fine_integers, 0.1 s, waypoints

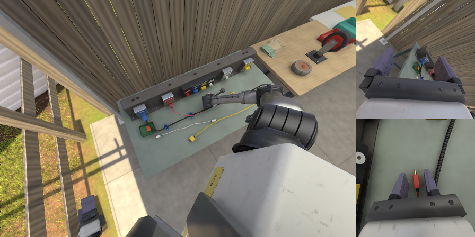R 207 -606 25, -19 -70 -69, -97 25 1, 38. L 412 276 280, 88 -41 -24, -14 -70 70, 94. Base. Head -57 69. Camera 190 -47 838, 20 -30 -93, -84 -54 0
20713,-60607,2515,14888,-19170,6248,3773,41224,27568,28034,19968,3738,13016,9400,0,0,0,-9989,11998

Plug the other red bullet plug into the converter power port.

20721,-60700,2348,14897,-19175,6266,3773,41217,27597,28021,20003,3742,13022,9400,22,28,-7,-9965,11998
